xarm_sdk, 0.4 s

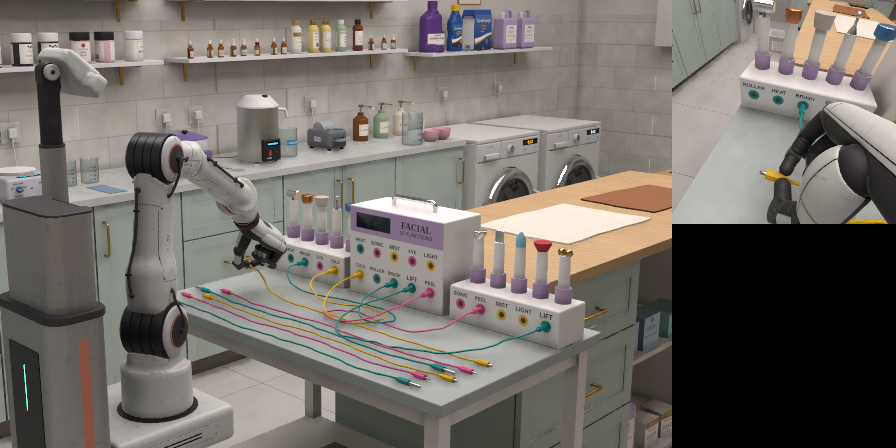R 570 295 64, -1 43 -90, 99 -11 -6, 0, tips 25 52 155, 26 78 157, 9 64 89, -15 61 80, -31 60 73. Base. Camera -1011 -1597 746, 69 69 -22, 70 -71 0
arm.set_servo_cartesian([570.4, 295.1, 63.9, -176.1, -25.2, 81.8])
arm.set_gripper_position(0)
arm.move_thumb(24.6, 51.7, 154.5)
arm.move_index(26.2, 78.3, 156.8)
arm.move_middle(9.3, 64.1, 89.4)
arm.move_ring(-14.7, 60.9, 79.7)
arm.move_little(-31.4, 59.6, 72.5)
base.move(0.0, 0.0, 0.0)

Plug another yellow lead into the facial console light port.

arm.set_servo_cartesian([572.3, 255.8, 126.8, -176.7, -24.9, 64.3])
arm.set_gripper_position(1)
arm.move_thumb(25.7, 60.8, 150.6)
arm.move_index(28.0, 69.3, 152.8)
arm.move_middle(9.4, 64.2, 89.4)
arm.move_ring(-15.0, 61.3, 79.1)
arm.move_little(-30.8, 59.5, 72.6)
base.move(0.0, 0.1, 0.0)
